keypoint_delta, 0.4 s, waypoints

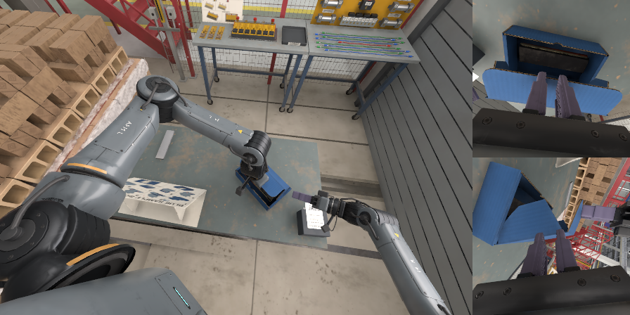R 255 699 193, -81 40 43, -52 -83 -21, 18. L 88 678 253, 16 98 14, -64 0 77, 18. Base. Head 41 62. Camera 892, 0 88 47, 100 0 0

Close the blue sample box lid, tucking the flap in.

R481477572580569495558608473 L499500500 B500500500
